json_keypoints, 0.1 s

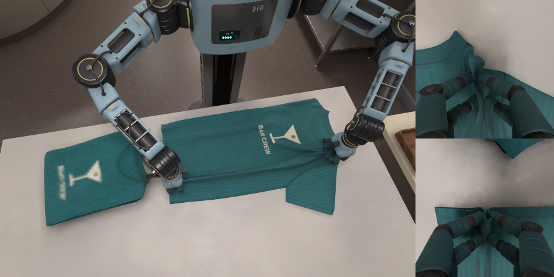R 493 -297 14, 0 0 -100, -100 0 0, 1, tips 18 -6 127, 19 11 127, -19 10 127, -19 -8 127. L 492 292 14, 0 0 -100, 100 0 0, 1, tips 19 -4 127, 19 -20 129, -19 -13 126, -19 6 125. Base. Camera 719 -214 852, -41 7 -91, 17 98 -1
{"right": {"points": [492.3, -297.0, 134.1, 503.0, -297.0, 14.1, 482.3, -296.9, 14.1], "thumb": [18.2, -5.8, 127.3], "index": [18.6, 11.2, 127.5], "middle": [-18.6, 9.8, 126.8], "ring": [-18.6, -7.5, 126.5]}, "left": {"points": [492.0, 291.9, 134.1, 502.1, 292.3, 14.1, 481.3, 292.4, 14.1], "thumb": [18.7, -3.5, 127.4], "index": [18.6, -20.5, 129.0], "middle": [-18.6, -12.8, 126.5], "ring": [-18.6, 6.1, 125.0]}, "base": [0.0, 0.0, 0.000]}

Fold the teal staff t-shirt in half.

{"right": {"points": [492.4, -297.1, 132.0, 502.4, -297.1, 12.0, 482.4, -297.0, 12.0], "thumb": [18.3, 13.8, 115.9], "index": [18.6, -18.8, 108.5], "middle": [-18.6, -18.2, 109.0], "ring": [-18.6, 19.3, 109.2]}, "left": {"points": [492.1, 292.2, 132.5, 502.0, 292.5, 12.5, 482.0, 292.6, 12.5], "thumb": [18.7, -25.0, 112.9], "index": [18.6, 16.4, 109.2], "middle": [-18.6, 15.2, 111.2], "ring": [-18.6, -18.4, 109.6]}, "base": [0.2, 0.0, 0.000]}
